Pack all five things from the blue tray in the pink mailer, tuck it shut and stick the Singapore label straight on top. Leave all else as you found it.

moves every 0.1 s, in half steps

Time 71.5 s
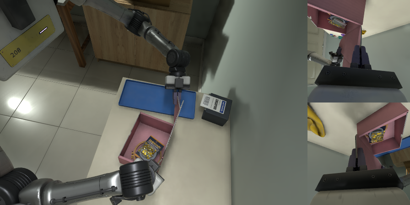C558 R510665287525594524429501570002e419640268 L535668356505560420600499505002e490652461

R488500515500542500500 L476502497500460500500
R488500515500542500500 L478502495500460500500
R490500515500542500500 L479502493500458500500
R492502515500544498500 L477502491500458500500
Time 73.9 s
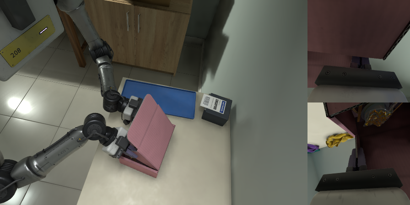C558 R496676305574559468543495590002e394667280 L512680348595506470530505595002e445684440

R500504502498500498500 L498504500
hold
hold
R500500500500500500540
R498500502500500500540
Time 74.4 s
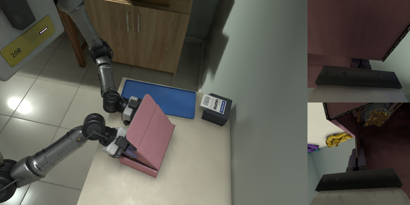C558 R496676305574558468543495590002e393668280 L512680348595505470530505595002e444684440

R498500500500500502540
R500500500500500502540
R500498500500500500540
R496496501500500500540
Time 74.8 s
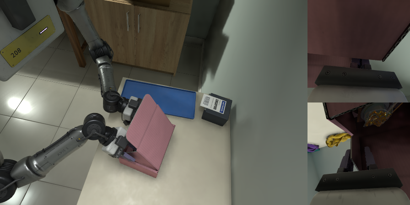C558 R496676305574559468543495590036e393668280 L512680348595505470530505595002e444684440

R479484509500500500540
R460466513498498502540
R455446490490488511540
R463434459481476520535
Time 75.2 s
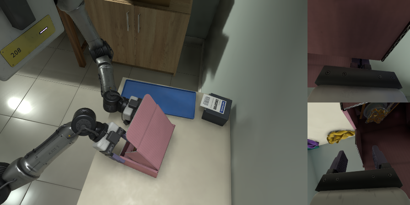C558 R488667305573561469538501593072e391666277 L512680349595505470530505595002e444684440

R477428428472466527500e498416409
R491432416468460532500
R499432415465456536500
R508430424465454538500
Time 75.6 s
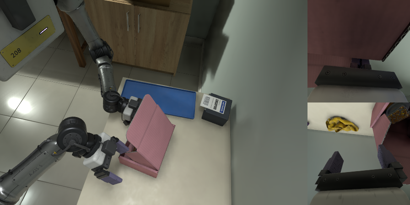C558 R487653288566571474506530595094e391647259 L512680348595505470530505595002e444684440

R522432455465450538500
R540434489465448536500
R557440528467446534500
R565448555471448533500
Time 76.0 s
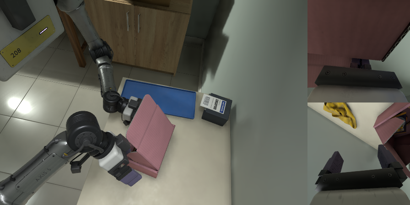C558 R496639288555581479461548579094e404631254 L512680348595505470530505595002e444684440

R567458573474448531500
R564470581476448531500
R554494592478448529500
R538516596480450526500
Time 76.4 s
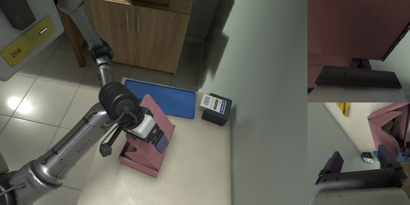C558 R507635304545588482429547552094e427622264 L512680348595505470530505595002e444684440

R508532580487462522500
R482540556495476520500
R469548534503488521500
R467554520509496523500
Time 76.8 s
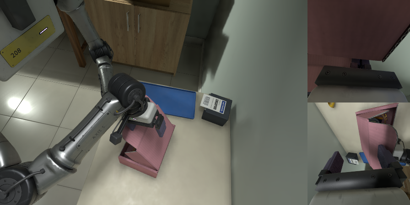C558 R505644317532594487412534534093e433623270 L512680348595505470530505595002e444684441

R474558513512502528500
R483560508514502530500 L500500500502500502500
R494556503512500530500 L502500500
R498552500512500530500
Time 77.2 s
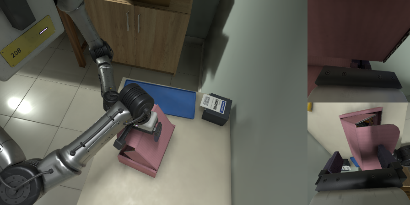C558 R502654318513599495408514536093e433628273 L512680348595504469530505595002e444684441

R500550498512502530500e514498514
R504546497510502528500e517486510
R507538495509502525500e516492514
R506534497509502523500e514502518
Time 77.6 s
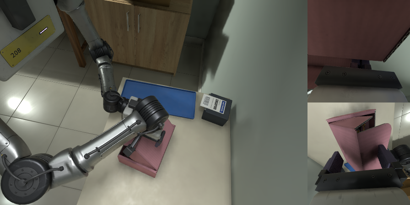C558 R503662318492600503407491536094e437627276 L512680348595505469531505595002e444684441

R504528497508500519500e514500516
R504524497506500515500e511494511
R505520495506502513500e511492510
R507518495507502511500e511492510 L500500500
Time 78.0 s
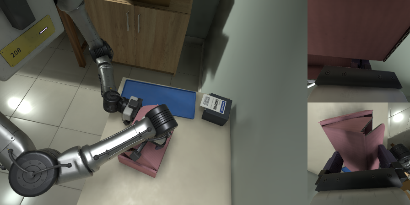C558 R504667318477597509410475535094e440626279 L512680348595505469530505595002e444684441

R507518495504500513500
R506518497504500513500
R508518497504502513500
R506518497506502513500
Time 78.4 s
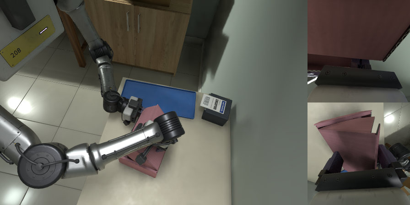C558 R506670317467593513413464534094e443625284 L512680348595505470530505595002e444684441

R506516497506500513500
R506516497505500511500e514494518
Re509492507
hold
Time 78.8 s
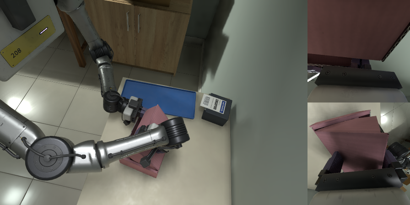C558 R506672317460590515416457533094e446624288 L512680348595505470530505595002e444685441

hold
hold
L500500500500500500512
hold
hold
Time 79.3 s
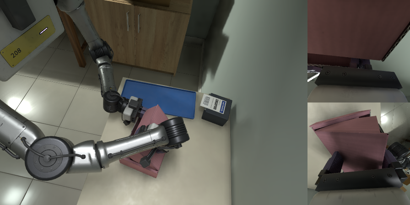C558 R506672317460591515416457533094e446624287 L512680348595505470530505595005e444685440

hold
L496500501
L473498508
L443496519
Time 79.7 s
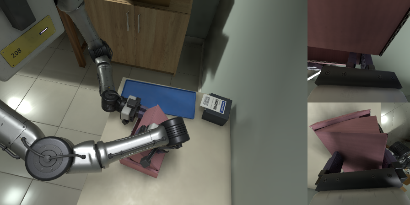C558 R507672317461591515415458533094e446624287 L508680350595505470530505595014e443685441

L417496531502502498500e454506540
L416494541509504493500e461502553
L470488559530506484500e502492573
R498504500 L535486569550510474500
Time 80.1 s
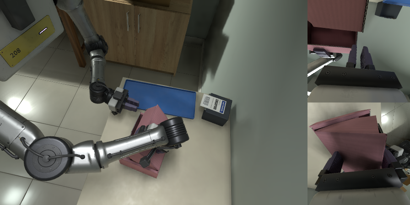C558 R506672317461591515415458533094e446624287 L496679358594504467533494594014e437685453

R496510501497502494500 L582490565559512469500
R492516503494502485500 L596500553561512468500
R488522502491502477500 L600508539559510469500e586452552
R485524504489502474500 L602514536558508471500e582452539
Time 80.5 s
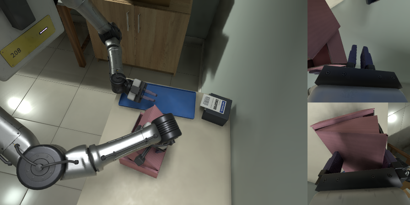C558 R505675317473596511411471535094e443626283 L518679370591498459532442575014e454677468

R485526504489500474500 L604516534560504474500e573456526
R485526504489500474500 L602520534560500476500e566458517
R485526504491500475500 L600520533561498480500
R487528504492502473500 L602520534563496482500
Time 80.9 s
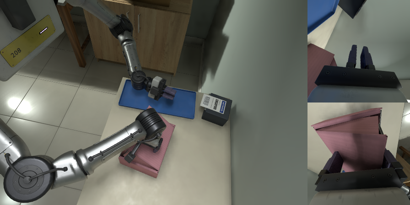C558 R503679318493600503407492536094e436629277 L540682378591501459520411541014e468667472

R490530503491502475500 L602518534563496484500
R490530503491500477500 L599518533560498486500
R492526501491500479500 L583514529552498489500
R492522501494502483500 L560512520538498491500
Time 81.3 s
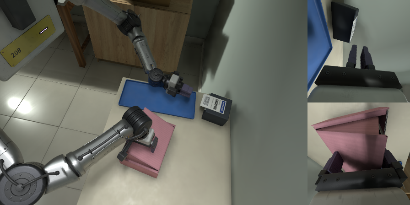C558 R501684319511599495407512536094e431632273 L559686384592508462509400502014e479660471

R490512503496502487500 L529508510521500495500
R485504504496500487500
R483498504496500487500 L498502502
R486496502496500487500
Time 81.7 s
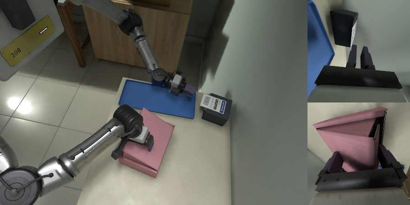C558 R498685320521597492409522535094e427634270 L561687385592509463508400496014e481658470

R489494505494500487500
R489494505494500487500
R487494504496500487500
R485492506496500487500
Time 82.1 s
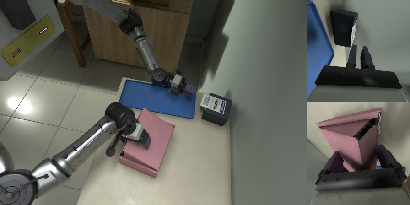C558 R496683321530595488412532534094e425634269 L562687385592509463508400496014e481658470

R482486516496500487500
R477482523495502489500
R475494523497500492500
R477512519499500494500
